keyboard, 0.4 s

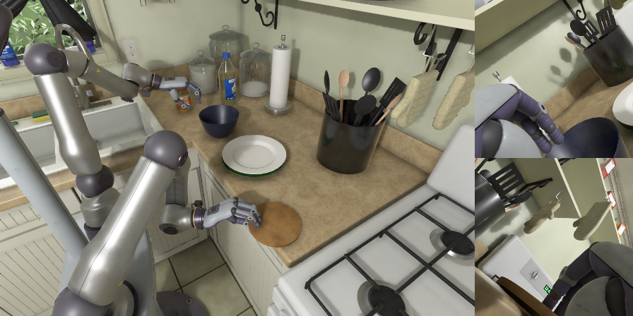R 38 643 503, 87 49 -10, 50 -87 4, 9, tips 17 39 136, 24 65 138, 6 64 137, -13 60 134. L -195 494 990, 48 87 10, -86 49 -17, 35, tips 17 -26 136, 25 -77 138, 6 -77 138, -14 -78 134. Camera 656, -1 62 78, 100 2 0

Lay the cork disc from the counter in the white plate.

R> r35 w4 q1 l2 x9 L> d1 f1
